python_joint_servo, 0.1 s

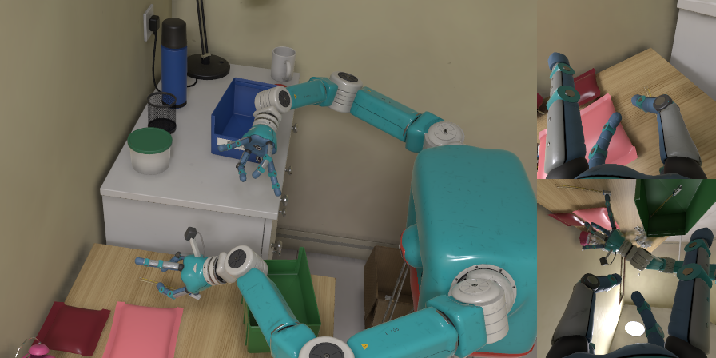R joints 88 56 -58 94 -50 43 94, 533 -28 252, 12 92 -38, -70 35 62, 24, tips 0 -19 123, 95 0 110, 0 19 123, -95 0 110. L joints 78 51 -68 96 -150 53 6, 684 158 85, 84 -20 -50, 3 -91 41, 24, tips 0 19 123, 90 0 114, 0 -19 123, -99 0 105. Torso joints 265. Camera 439 1081 1068, 4 -80 -59, -99 -11 9
right.servo_j([1.534, 0.981, -1.012, 1.648, -0.878, 0.748, 1.647])
right.gripper.move(0.024)
right.move_thumb(0.000, -0.019, 0.123)
right.move_index(0.095, 0.000, 0.110)
right.move_middle(0.000, 0.019, 0.123)
right.move_ring(-0.095, 0.000, 0.110)
left.servo_j([1.356, 0.887, -1.180, 1.673, -2.611, 0.919, 0.097])
left.gripper.move(0.024)
left.move_thumb(0.000, 0.019, 0.123)
left.move_index(0.090, 0.000, 0.114)
left.move_middle(0.000, -0.019, 0.123)
left.move_ring(-0.099, 0.000, 0.105)
torso.move(0.265)

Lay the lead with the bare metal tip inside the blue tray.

right.servo_j([1.534, 0.980, -1.012, 1.645, -0.878, 0.749, 1.647])
right.move_index(0.096, 0.000, 0.108)
right.move_ring(-0.096, 0.000, 0.108)
left.servo_j([1.350, 0.886, -1.184, 1.675, -2.624, 0.920, 0.099])
left.move_index(0.094, 0.000, 0.111)
left.move_ring(-0.107, 0.000, 0.094)
